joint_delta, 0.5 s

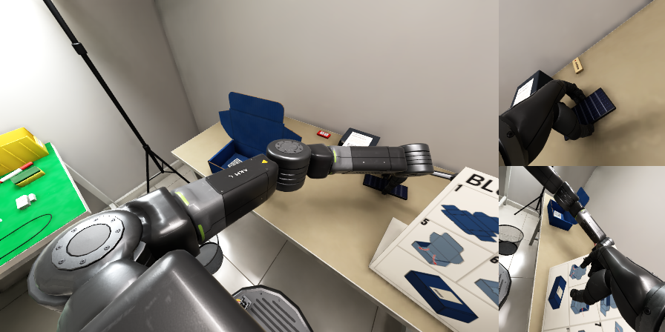R joints 26 77 6 132 111 -69 -13, 340 -233 1017, 10 20 -97, 48 85 22, 32, tips 15 14 125, 15 79 126, 6 43 75, -10 40 66, -22 39 60. L joints 84 -7 -85 45 46 -63 63, 664 -90 815, 1 -5 -100, -100 -1 -1, 53, tips 15 -12 124, 24 -81 126, 6 -80 125, -10 -41 57, -21 -40 53. Torso joints 226. Base. Head 38 42. Camera 109 49 1314, 51 46 -73, 61 -79 -7

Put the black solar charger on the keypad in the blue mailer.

R499500502501500500501501t500501500i500500500m500500500r500500499l500501499 L522511517529510467497484t501479497i499508499m500511498r500498498l500499498 B500500500 E499500
